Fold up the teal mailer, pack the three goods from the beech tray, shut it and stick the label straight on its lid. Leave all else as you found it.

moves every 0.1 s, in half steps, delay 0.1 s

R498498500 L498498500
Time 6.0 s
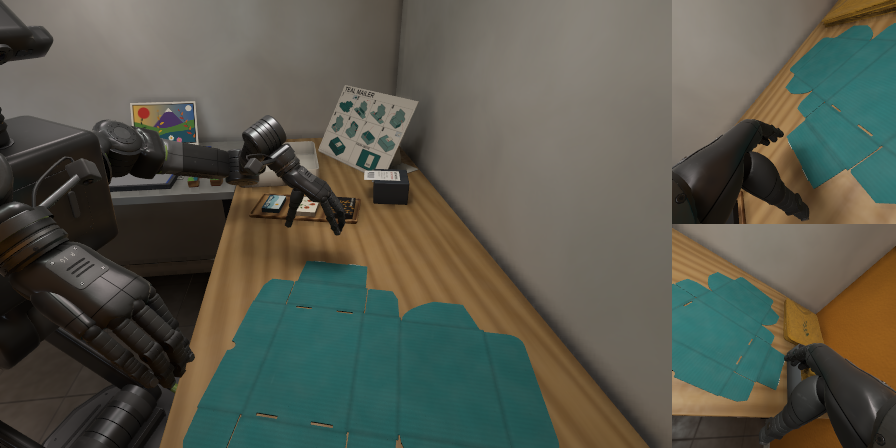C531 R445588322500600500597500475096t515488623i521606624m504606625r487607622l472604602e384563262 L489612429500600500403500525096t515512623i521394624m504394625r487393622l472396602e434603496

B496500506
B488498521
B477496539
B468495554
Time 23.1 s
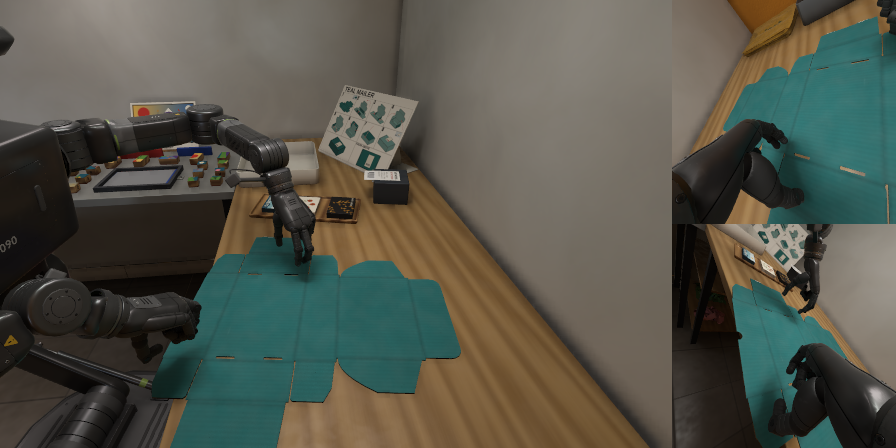C531 R430630363510599511563485576024t516520607i517574607m506544574r490541566l479539560e381587266 L475627422493600503439493579070t515496625i524411626m506410625r490460566l478461559e414574499

R467532576510484494500 L495498448496540496500e524508466
R473534576510484494500 L495500448496538496500e523508464
R479526560508488494500 L493500448496538496500
R488514532 L491500448496538496500
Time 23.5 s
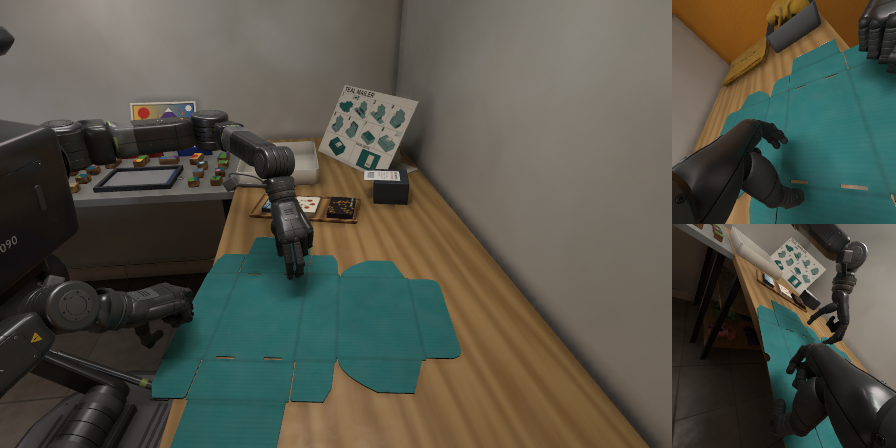C531 R424637378512597520552477582024t516520607i517574607m506544574r490541566l479539560e387597273 L474627411497600502462497592070t515496625i524411626m506410625r490460566l478461559e419576492

L493508452494536496500
L495524454496534496500
L496542466496526496500
L498552482
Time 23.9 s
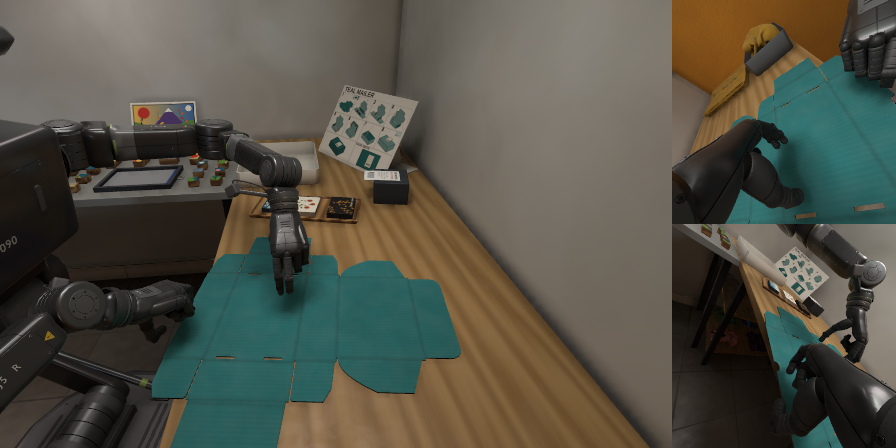C531 R423638381513597521551476582024t516520607i517574607m506544574r490541566l479539560e388597273 L473631402500600500486500599070t515496625i524411626m506410625r490460566l478461559e423582484

L498550498
L498536504e500512496
L498526504502500500500
L498526506t500499500
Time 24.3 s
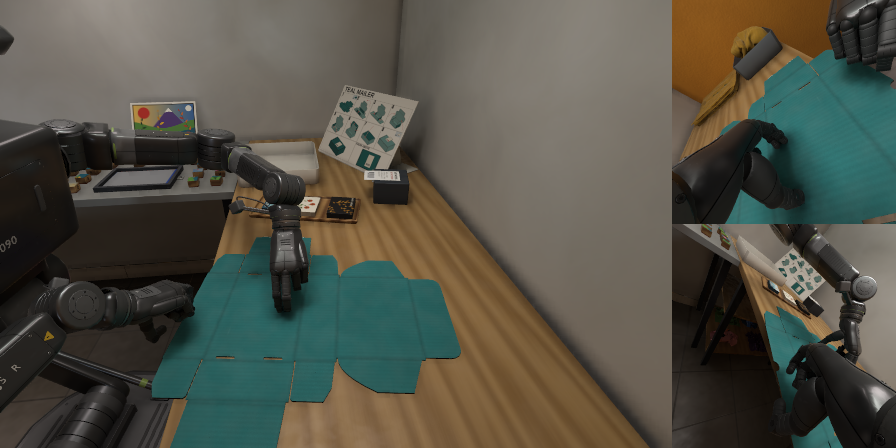C531 R422638380513597521551475582024t516520607i517574607m506544574r490541566l479539560e388597273 L473637400501600499489501599071t515497625i524411626m506410625r490460566l478461559e423584482

Li500499500m500501500
Lt500494500i500501500m500502500r500500499
Lt500489500i500504500m500505500r500500497l501500497
Lt500490500m500504500
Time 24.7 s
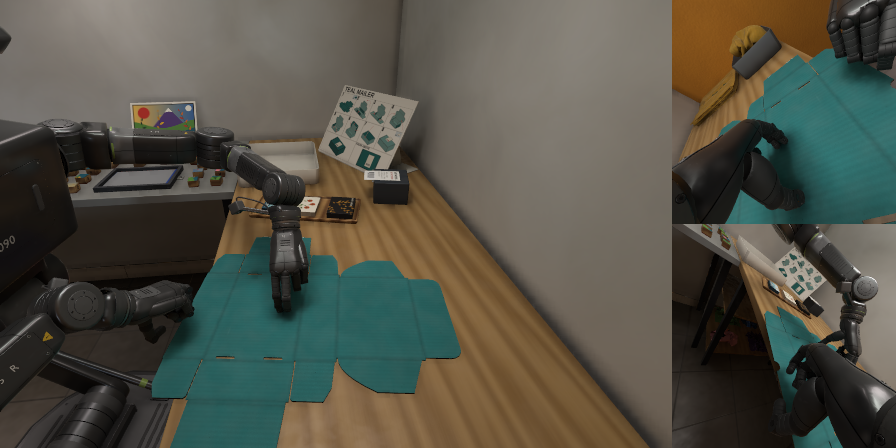C531 R422638380513597521551476582024t516520607i517574607m506544574r490541566l479539560e388597274 L473637400501600499489501599071t515497624i524411626m506411625r490460566l478461559e423584482

Lt500492500i500503500m500503500r500500497
R502498502 Lt500494500i500502500m500501500r500500497l501499498
R504498502 Lt500495500l500499498
Lt499496501i500501500m500500501r500499498l500499499
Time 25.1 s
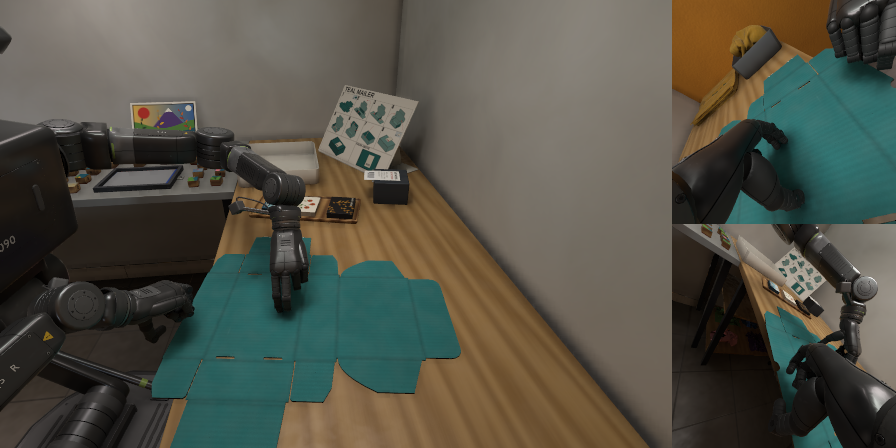C531 R423638381513597521551476582024t516520607i517574607m506544574r490541566l479539560e388597274 L474637400501600499489501599071t516497624i524411625m506412624r490460562l479460555e423584482

Lr500499500
Lt499497501m500499501r500500501l500500502
Lr500500502
R502504502 Lr500500502
R504522502506500496500 Ll500500502
R508540500512500492500 Lt499498500r500500502
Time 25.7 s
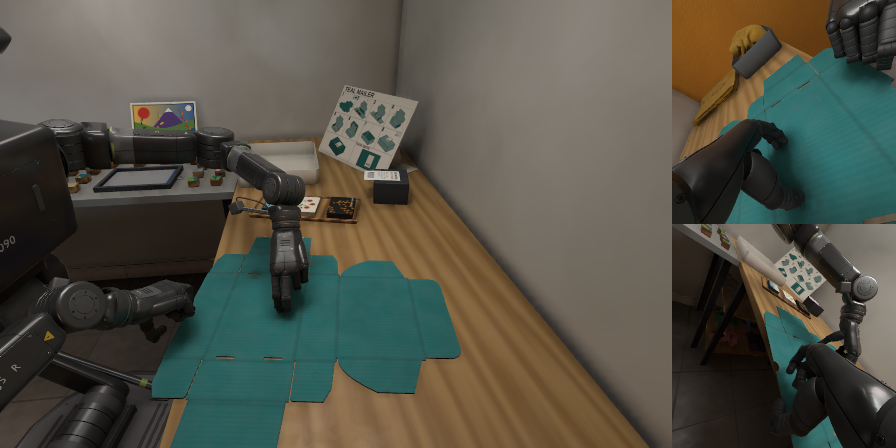C531 R423639381513597521551475582024t516520607i517574607m506544574r490541566l479539560e387598274 L474637400501600500489501599070t516497624i524411625m506412625r490459563l479460557e423584482

R522534498512500492500
R534510498510500494500
R534482498510500494500i499501501
R522462498512500492500i499501501e496480488
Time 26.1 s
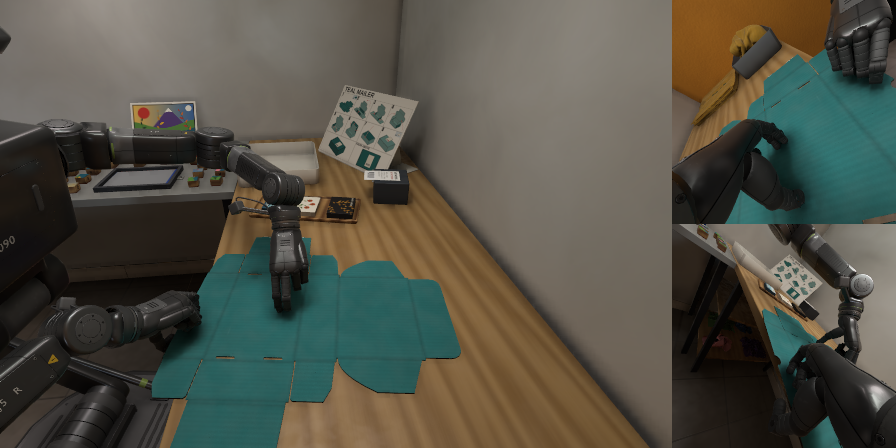C531 R428643381518594529550466580024t516519607i517574607m506544574r490541566l479539560e384600272 L474637400501600499489501599071t516497624i524411625m506412625r490459565l479460558e423584482

R518446500514500492500
R524442500512500492500
R538444499508500494500
R548448501t497502498
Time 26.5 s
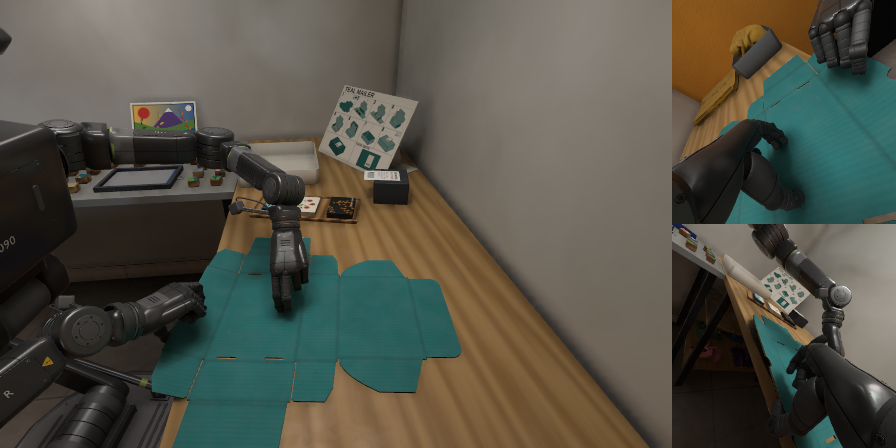C531 R431634380523590537548457576027t519517608i516575608m506544574r490541566l479539560e384596270 L474637400501600499489501599070t516497624i524411625m506412625r490459565l479460558e423584482

R560456503496500502500
R566468505488500508500t496503498
R570484503482498512500
R572498503478498514500
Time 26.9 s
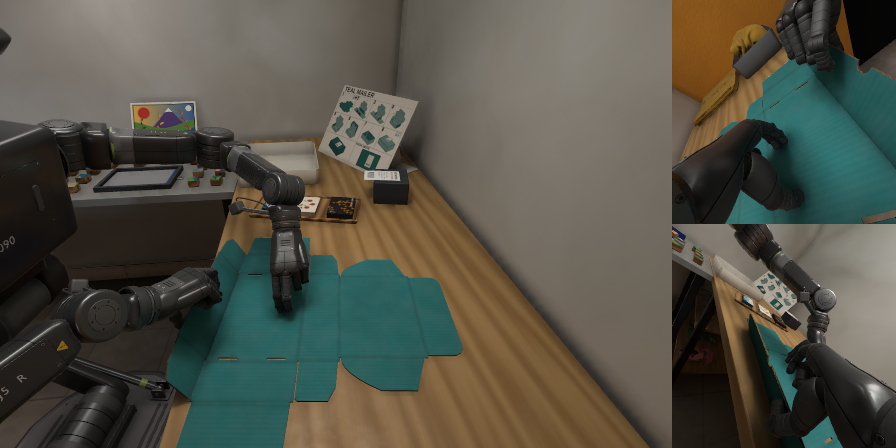C531 R442627380520592533549461578026t519519606i516575608m506544574r490541566l479539560e393588274 L474637400501600499489501599070t515497624i524411625m505412625r490459565l479460558e423584482

R568514503474500514500
R564526503472500516500
R558538501470500516500t497501500e557478553
R544538501472498516500
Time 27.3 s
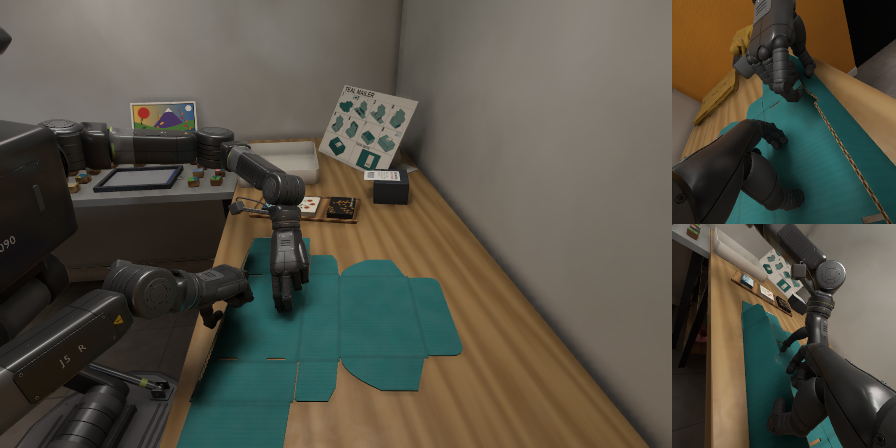C531 R455630380510598517552480583024t518520605i516575608m506544574r490541566l479539560e404583283 L474637400501600499489501599070t515496624i524411625m506412625r490459565l479460558e423584482

R512510500492500504500t496501500
R480484498512500492500
R460466499526500482500t494500500
R448458499530498482500
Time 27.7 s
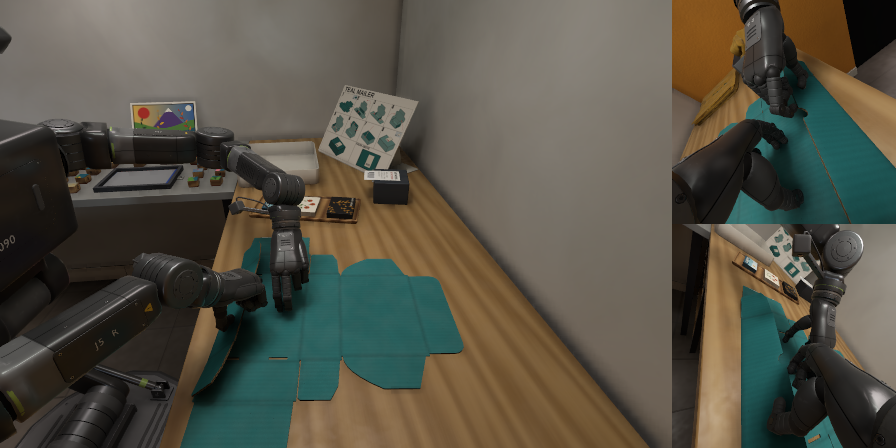C531 R455630380509598515552482583023t516521605i516575608m506544574r490541566l479539560e402583281 L474637400501600499489501599070t515497624i524411625m506412625r490459565l479460558e423584482

R436462501526498484500
R430468499520500488500
R434470489506500498500
R444470473494502506500t501499501
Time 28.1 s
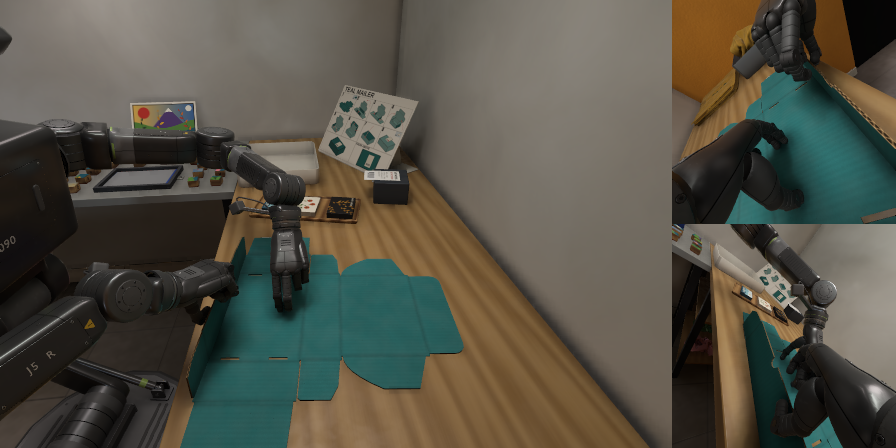C531 R443623380519593531549464579024t513520606i516575608m506544574r490541566l479539560e392585273 L474637400501600499489501599070t515497624i524412625m506412625r490459565l479460558e423584482

R463466453482502512500t502499501
R477464434474504516500t503499501
R485462424470504520500t502500500
R487464428472502518500
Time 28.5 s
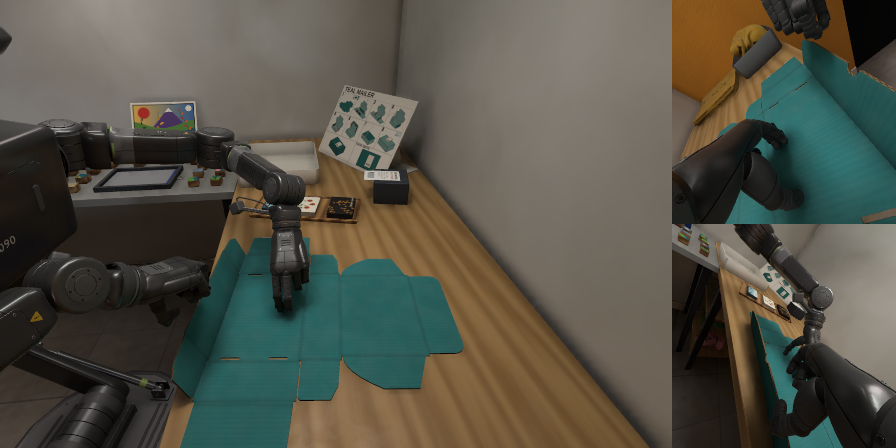C531 R436617368512598518554478582025t516519607i516575608m506544574r490541566l479539560e386576268 L474637400501600499489501599070t515497624i524412625m506412625r490459565l479460558e423584482

R491476454482500512500e486468490
R498488482492500506500
hold
hold
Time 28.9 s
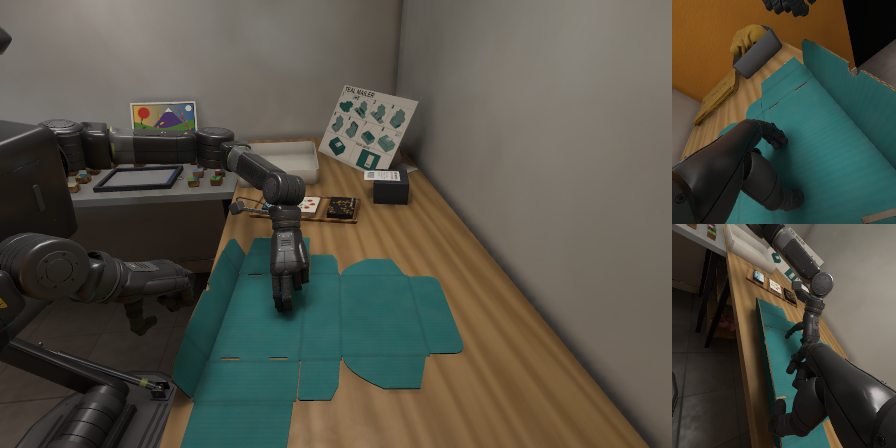C531 R434613360505600508555491583025t516519606i516575608m506544574r490541566l479539560e384572266 L474637400501600499489501599070t515497624i524412625m506412625r490459565l479460558e423584482

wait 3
R500500502
hold
R498500504
hold
R500500502
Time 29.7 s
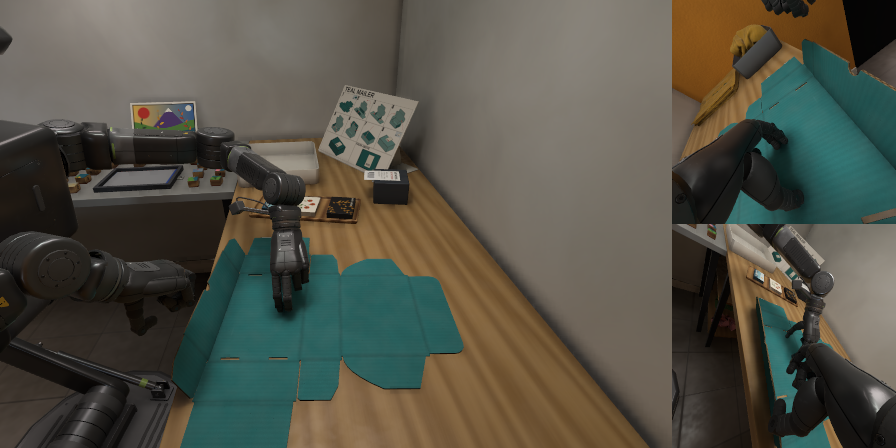C531 R434613360505600508555491583025t516519606i516575608m506544574r490541566l479539560e384572266 L474637400501600499489501599070t515497624i524412625m506412625r490459565l479460558e423584482

hold
Ri503495503
hold
Ri503495503
Ri503511503
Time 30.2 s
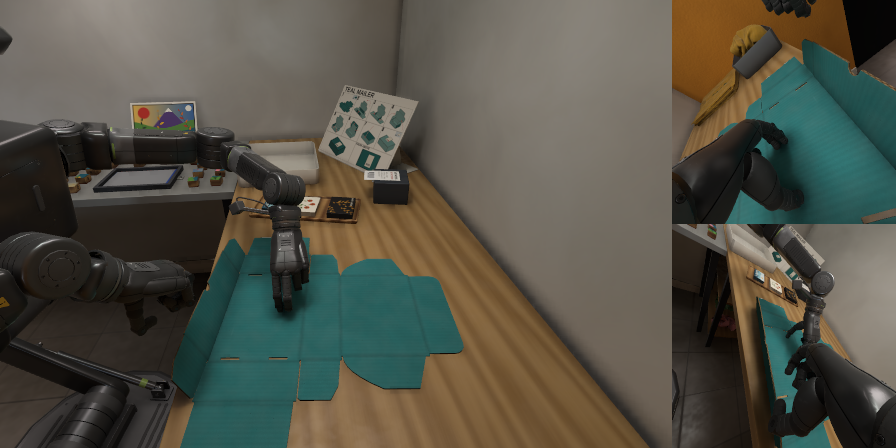C531 R434613360505600508555491583023t516519606i519571611m506544574r490541566l479539560e384572266 L474637400501600499489501599070t515497624i524412625m506412625r490459565l479460558e423584482

R500498502i503511503
Ri503511502
Ri502512501
Ri501512501
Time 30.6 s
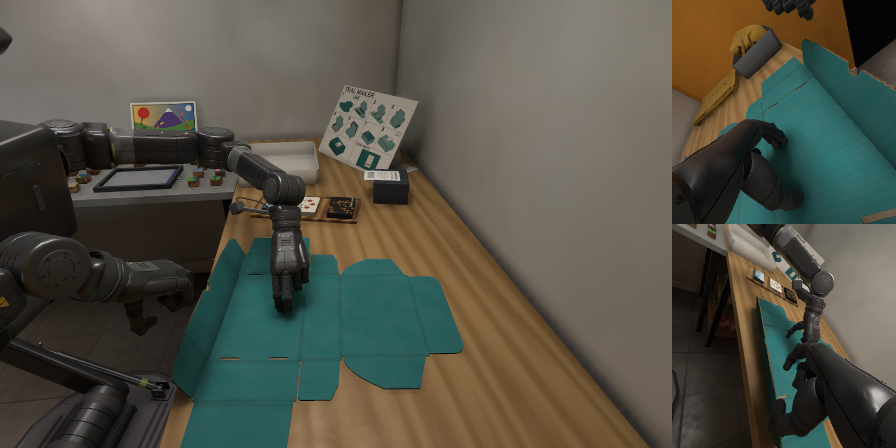C531 R434613360505600508555491583029t516519606i522582614m506544575r490541566l479539560e384572266 L474637400501600499489501599070t515497624i524412625m506412625r490459565l479460558e423584482

Ri501512500
Ri501512499
Ri501512498
Ri501512498
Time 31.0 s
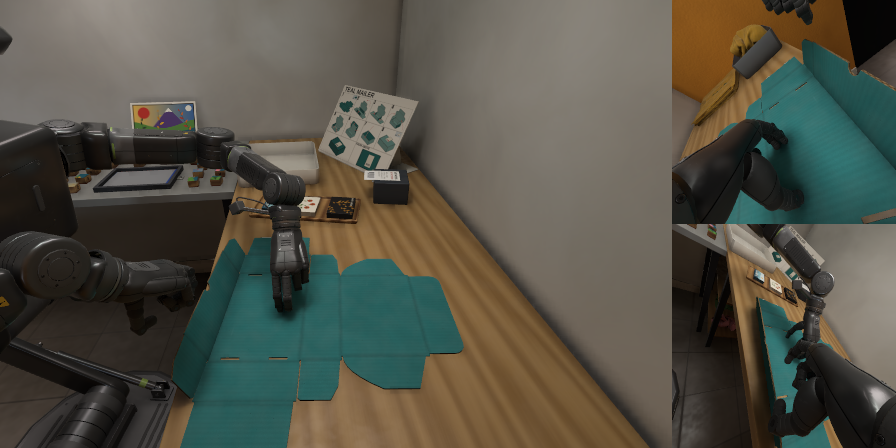C531 R434613360505600508555491583037t516519606i524598614m506544575r490541566l479539560e384572266 L474637400501600499489501599070t515497624i524412625m506412625r490459565l479460558e423584482

Ri501512497
R500498494498500502500i501512496
R495496458488498506500i501511496
R491494416480494512500i500509497
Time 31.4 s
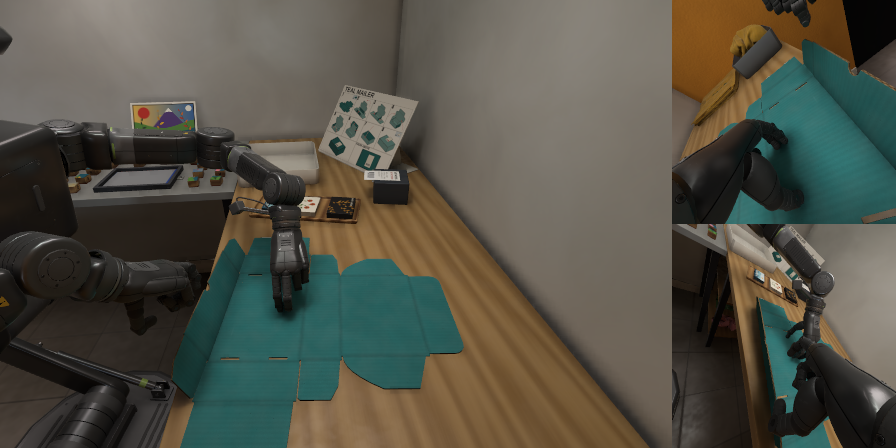C531 R433613359504600507555492583044t516519606i525613610m506544575r490541566l479539560e383572266 L474637400501600499489501599070t515497624i524412625m506412625r490459565l479460558e423584482

R486492392474492516500
R486494392474492516500i500504499
R485500410470492516500i500504499
R485510432466490518500
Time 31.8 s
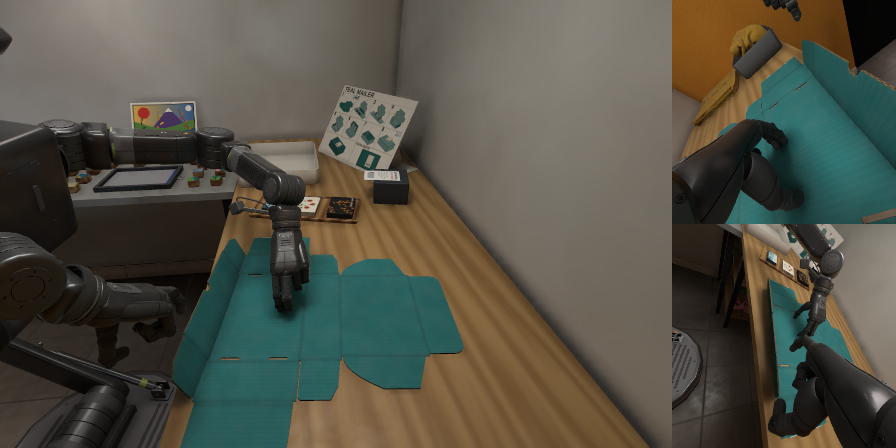C531 R430612337494599490551512585048t516519606i525621608m506544575r490541566l479539560e374570262 L474637400501600499489501599070t515497624i524412625m506412625r490459565l479460558e423584482

R485518458464490521500i500504499
R488526476464490519500e540490517
R490538486466492518500i500503499e544490521
R494548486468492516500i500503499e540500519
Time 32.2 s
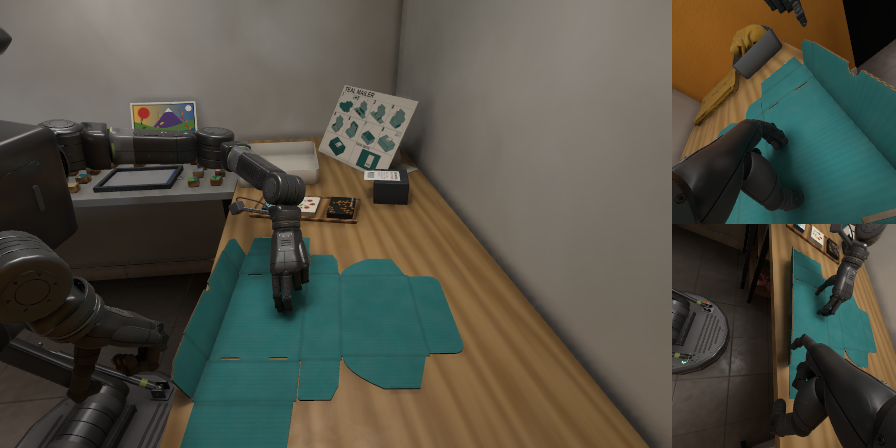C531 R427616328483593466542538583050t516519606i525625607m506544575r490541566l479539560e380568264 L474637400501600499489501599070t515497624i524412625m506412625r490459565l479460558e423584483

R504558488480494510500i500503499
R516560490490496504500i501503499
R534542492i501503499
R548518493i500503499
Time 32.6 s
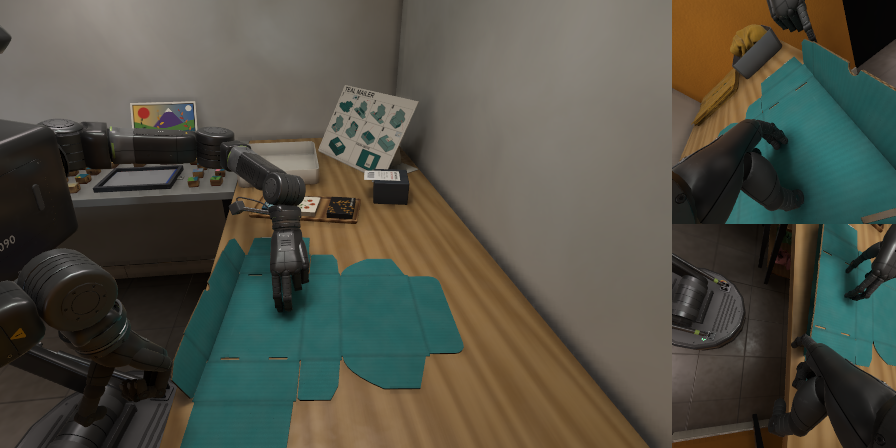C531 R428627325478586454536550578052t516519606i525629606m506544575r490541566l479539560e385571267 L474637400501600499489501599070t515497624i524412625m506412625r490459565l479460558e423584482

R560498497i500503499
R562486505
R560482521i499502500
R553480537
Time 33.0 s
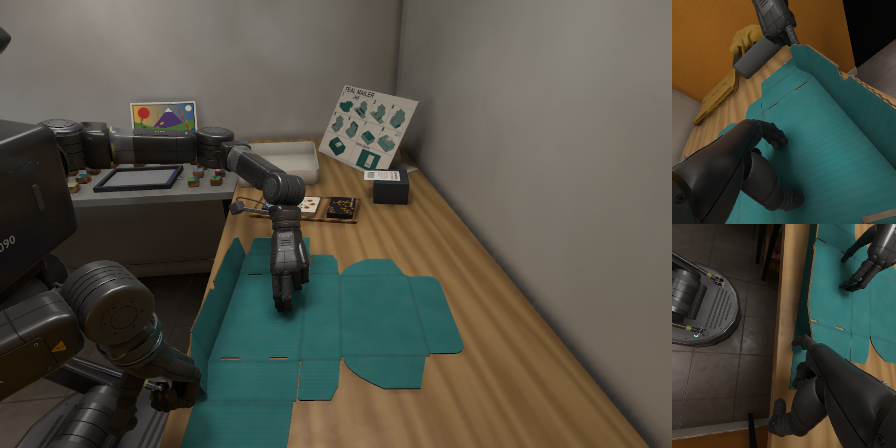C531 R440627324479586454536550578054t516519606i526632605m506544575r490541566l479539560e393571272 L474637400501600499489501599070t515497624i524412625m506412625r490459565l479460558e423584482

R541482551i498503499e549488537
R529484560i499505496e547486539
R513490566i500507494
R497496568i502509491
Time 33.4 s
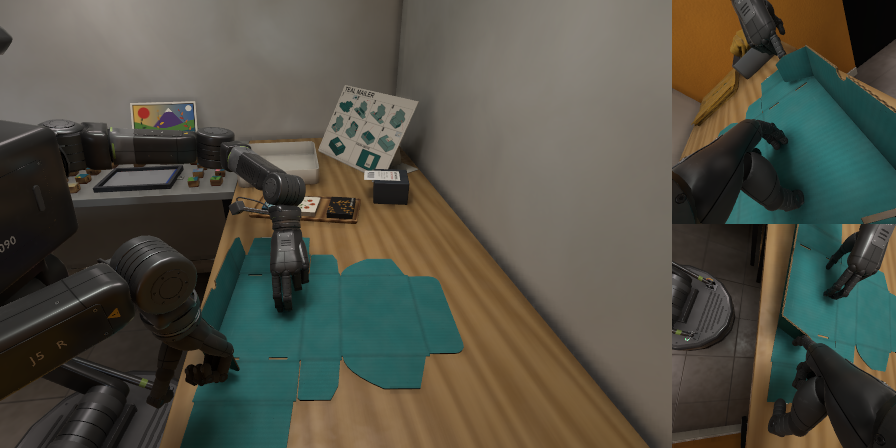C531 R447624334479586454536550578055t516519606i525635604m506544575r490541566l479539560e402569280 L474637400501600499489501599070t515497624i524412625m506412625r490459565l479460558e423584482

R479502564i503509491
R467508558i504507492
R455514549i504504496
R451518537i504501500
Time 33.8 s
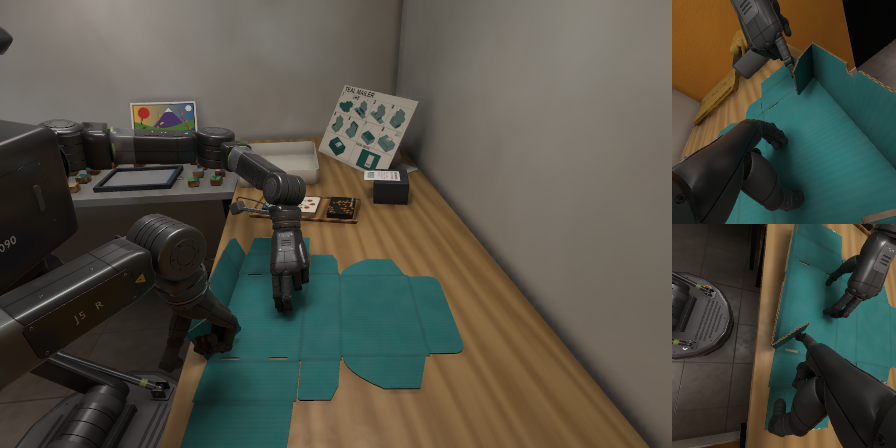C531 R443625347479586454536550578060t516519606i527645594m506544575r490541566l479539560e406570284 L474637400501600499489501599070t515497624i524412625m506412625r490459565l479460558e423584482

R464512521i502497505
Ri500495507
R498500502i498495506
Ri496500500
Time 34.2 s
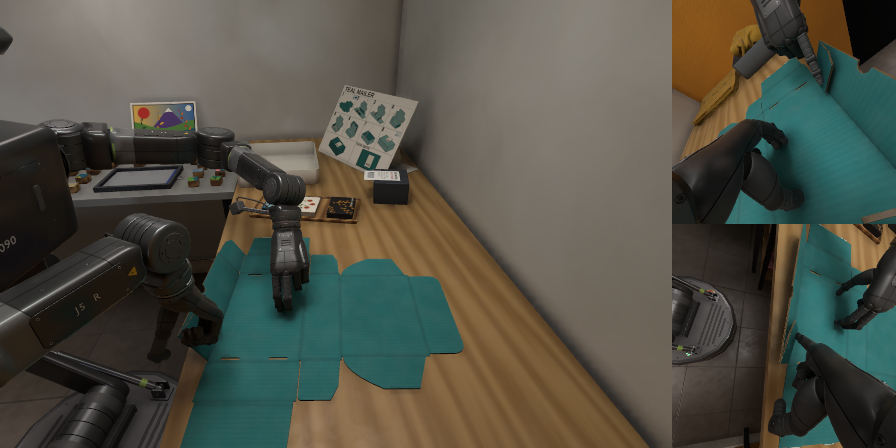C531 R437627350479587455537550578059t516519606i528643597m506544575r490541566l479539560e406571284 L474637400501600499489501599070t515497624i524412625m506412625r490459565l479460558e423584482

Ri496504495
Ri497504495
Ri500503495
Ri504503495
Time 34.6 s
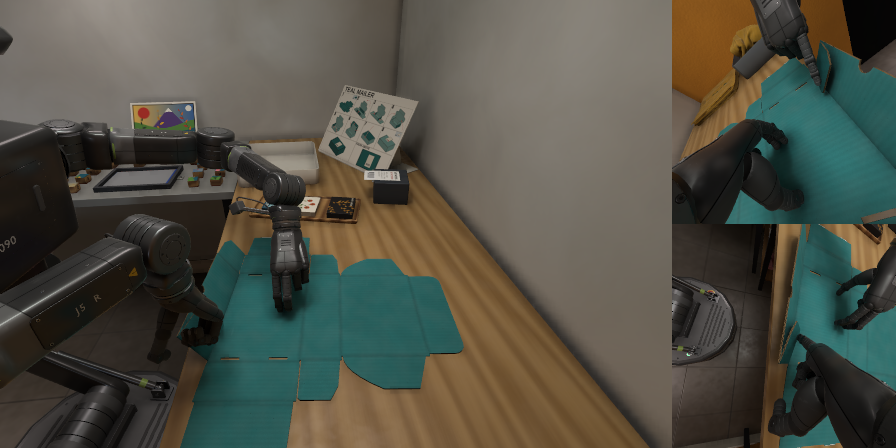C531 R437627350479587455536550578061t516519606i523646594m506544575r490541566l479539560e406571284 L474637400501600499489501599070t515497624i524412625m506412625r490459565l479460558e423584482

Ri507503495
Ri510503495
Ri509503495
Ri506503495
